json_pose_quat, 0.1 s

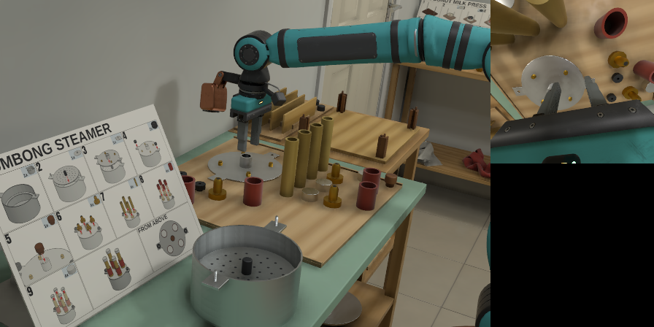R 710 110 928, 0 1 -100, 4 100 1, 46. Camera -23 1442 1514, 45 -81 -39, -86 -51 7
{"arm": {"position": [0.710, 0.110, 0.928], "rotation": [0.003, -0.020, -1.000, -0.003], "gripper": 0.046}}

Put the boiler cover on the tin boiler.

{"arm": {"position": [0.742, 0.056, 0.917], "rotation": [0.000, -0.020, -1.000, 0.001]}}
